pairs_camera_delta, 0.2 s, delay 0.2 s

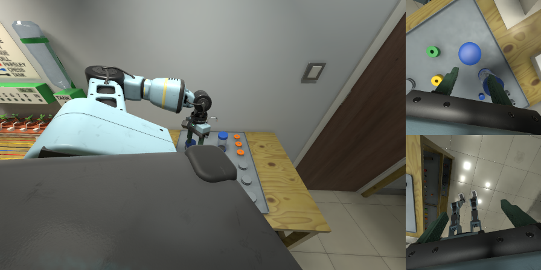R 292 289 57, 0 77 64, 41 58 -71, 110. L -41 44 628, -17 85 50, -68 -47 56, 60. Base. Head 66 39. Camera 608, 0 -77 -63

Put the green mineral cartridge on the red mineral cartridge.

R: position x=+0 y=+0 z=+0 | L: position x=+46 y=+53 z=-41 rotation rx=+0.6 ry=-13.2 rz=-11.8 | base forward=+0 left=+0 turn_left=+0.0
